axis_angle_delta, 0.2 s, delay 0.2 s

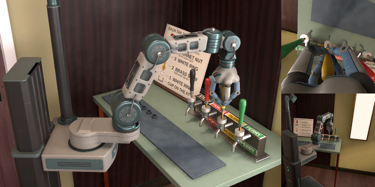R 622 104 214, 0 0 -100, -6 100 0, 11, tips 0 -15 156, 15 0 156, 0 15 156, -15 0 156. Base. Camera 382 -1356 1011, -6 88 -46, 100 6 -2

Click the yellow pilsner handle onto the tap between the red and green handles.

position: 0.0 0.0 -1.0; rotation: 0.38 -0.89 -0.24 0.1; gripper: 0.0; thumb: 0.0 1.8 -1.0; index: -2.6 0.0 -1.6; middle: 0.0 -2.7 -1.8; ring: 2.7 0.0 -1.7
base: 0.0 0.0 0.0
